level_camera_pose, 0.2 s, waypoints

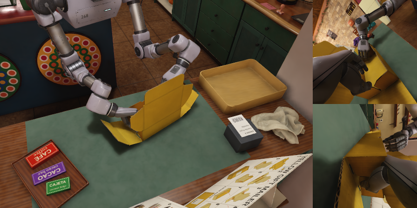R -41 869 674, 52 69 -50, 77 -11 63, 0, tips 13 38 124, 21 52 125, 5 51 125, -11 50 121, -29 51 109. L 97 779 835, -2 96 -27, 75 19 63, 31, tips 14 -23 124, 22 -69 125, 5 -69 125, -13 -69 122, -32 -65 109. Base. Camera 888, 4 72 69, 100 -5 0
R490717419552569450577489563000t500500500i500500500m500500500r500500500l500500500 L524695459498596473575519563031t500500500i500500500m500500500r500500500l500500500 B500500500

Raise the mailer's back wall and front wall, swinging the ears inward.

R489721420552569450576489564000t504514495i500494498m500496498r500499499l499500500 L533691464505596474575513564029t500499501r500499500l499495500
